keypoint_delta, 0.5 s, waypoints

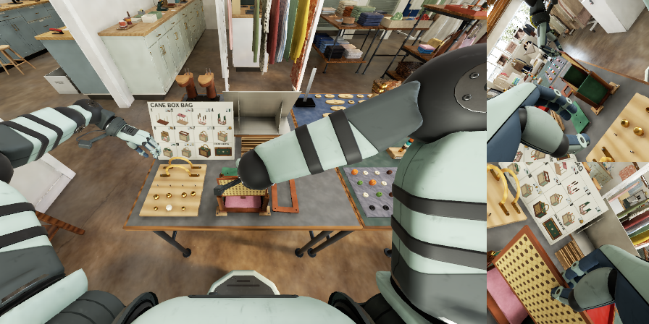R 0 448 296, 3 100 3, -17 -3 98, 0, tips 13 30 104, 18 44 106, 3 42 104, -10 39 103. L -328 430 386, 17 98 -2, -98 17 13, 30, tips 12 -18 105, 20 -60 105, 5 -61 106, -8 -34 56. Base. Head 0 50. Camera 679, 0 77 64, 100 0 0

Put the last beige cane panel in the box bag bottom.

R497507500499500504501500496t499513496i499494498m500500500r501496498 L500500500504499499495501500t500500500i500500500m500500500r500500500 B500500500 E501500
